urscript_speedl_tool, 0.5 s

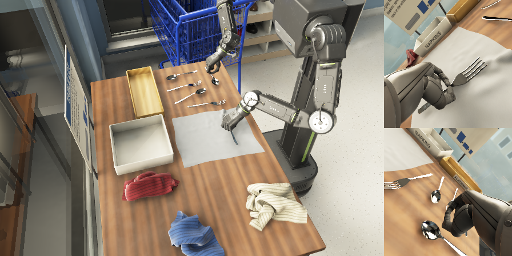R 75 1029 1325, 0 100 0, -95 0 -31, 0, tips 14 33 90, 16 42 91, 6 37 54, -8 36 48, -19 35 43. L 139 1094 991, 0 100 0, 96 0 29, 0, tips 16 -31 91, 16 -45 91, 5 -37 54, -8 -36 48, -18 -35 44. Base. Camera 1906, -2 74 68, 100 3 0

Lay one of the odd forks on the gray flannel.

speedl(in_tool([0.000, 0.000, 0.000, 0.00, 0.00, 0.00]), a=5) # right
rq_move(254) # right
set_thumb([0.000, 0.000, 0.000]) # right
set_index([0.000, 0.000, 0.000]) # right
set_middle([0.000, 0.000, 0.000]) # right
set_ring([0.000, 0.000, 0.000]) # right
set_little([0.000, 0.000, 0.000]) # right
speedl(in_tool([-0.002, 0.000, 0.008, 0.00, 0.00, 0.00]), a=5) # left
rq_move(253) # left
set_thumb([0.000, 0.000, 0.000]) # left
set_index([0.000, 0.000, 0.000]) # left
set_middle([0.000, 0.000, 0.000]) # left
set_ring([0.000, 0.000, 0.000]) # left
set_little([0.000, 0.000, 0.000]) # left
set_base([0.000, 0.000, 0.000])
